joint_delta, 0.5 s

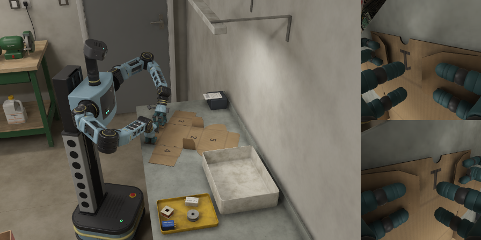R joints 92 46 -107 125 -90 38 167, 369 10 18, 3 64 -77, 4 77 64, 32, tips 19 -23 108, 19 24 109, -19 24 109, -19 -23 108. L joints 104 65 -120 125 -63 42 128, 371 100 17, -4 -64 -77, 4 77 -64, 31, tips 19 23 108, 19 -25 109, -19 -25 110, -19 23 108. Torso joints 633. Base. Camera 903 -1667 1222, -18 83 -53, 98 20 -2

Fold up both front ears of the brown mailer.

R637477556500627707535504t500496503i500500500m500500500r500498502 L638426545502488663671504t500505503i500500500m500500500r500503502 T501 B500500500
